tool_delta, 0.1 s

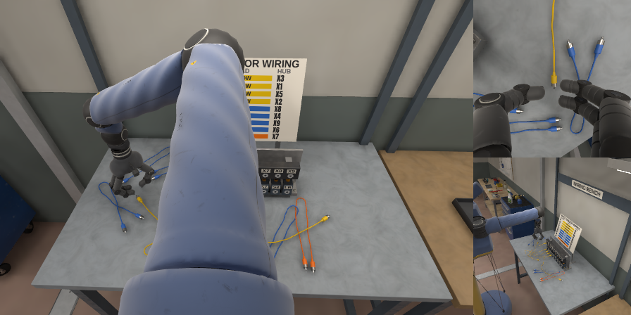R -386 780 632, 0 100 -3, -77 -2 -63, 23, tips 0 -24 159, 15 22 160, -15 22 160. Base. Camera 853, 0 70 72, 100 0 0

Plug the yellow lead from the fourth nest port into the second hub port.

R474506511502499495501t500500500i500500500m500501500 B500500500
